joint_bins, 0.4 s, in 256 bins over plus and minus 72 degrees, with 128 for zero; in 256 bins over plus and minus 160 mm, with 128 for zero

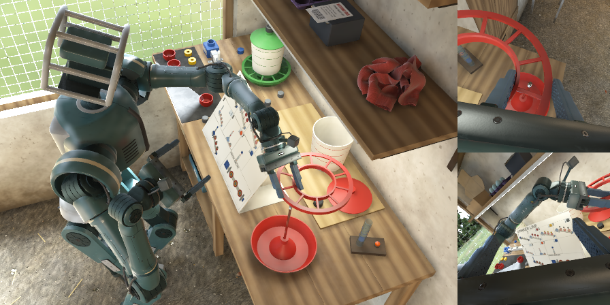R joints 43 31 28 139 -83 92 35, 335 -200 444, 57 82 -7, 73 -54 -42, 110. L joints 94 4 -78 65 -96 55 6, 602 -144 295, 41 -62 -67, -84 -55 0, 53. Torso joints 415. Base. Camera 501 -960 1346, -6 66 -75, 99 11 2

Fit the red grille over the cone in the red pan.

128 128 128 128 128 128 128 255 125 126 128 140 130 127 127 101 128 128 128 128
